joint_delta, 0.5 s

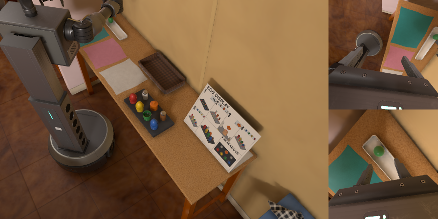R joints 80 13 -91 53 -63 -13 110, 713 -146 104, 31 10 -94, 29 -96 0, 60. L joints 136 13 -118 126 -51 28 -114, 400 106 350, 0 0 -100, 72 -70 0, 110. Torso joints 816. Camera -1042 -934 1486, 57 11 -82, 21 -98 1

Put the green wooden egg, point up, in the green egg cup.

R460342422159590636373500 L500501500501500499500500
